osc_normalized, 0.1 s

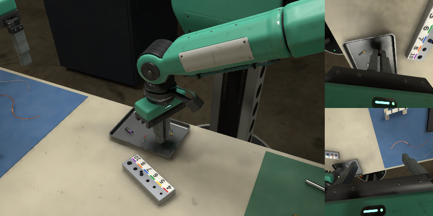R 638 -272 1112, 0 0 -100, 0 -100 0, 110. L 501 16 891, 0 0 -100, 95 -31 0, 7. Camera 971 319 1437, -65 -41 -63, -52 86 -3

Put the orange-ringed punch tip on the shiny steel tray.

[0.000, 0.000, 0.000, 0.000, 0.000, 0.000, -1.00, 0.000, 0.000, 0.000, 0.000, 0.000, 0.000, 1.00]
